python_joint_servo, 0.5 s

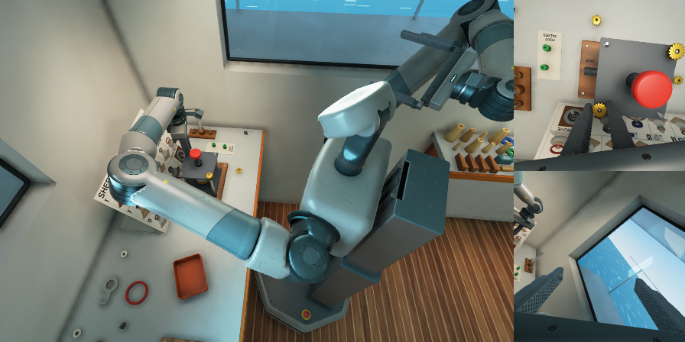R joints 36 135 103 135 142 -114 56, 55 -268 1406, 95 -30 -8, -17 -72 67, 128. L joints 108 10 -106 83 -71 80 -75, 633 -20 992, 0 0 -100, -59 81 0, 25. Torso joints 662. Base. Camera 86 430 1783, 26 -50 -82, -89 -45 0
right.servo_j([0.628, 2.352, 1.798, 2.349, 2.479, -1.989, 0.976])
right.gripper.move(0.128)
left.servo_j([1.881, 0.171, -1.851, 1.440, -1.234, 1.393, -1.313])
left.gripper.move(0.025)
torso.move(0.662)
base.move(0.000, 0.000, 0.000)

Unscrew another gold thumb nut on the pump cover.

right.servo_j([0.627, 2.353, 1.798, 2.349, 2.478, -1.990, 0.975])
left.servo_j([1.952, 0.147, -1.964, 1.441, -1.141, 1.310, -0.357])
left.gripper.move(0.040)
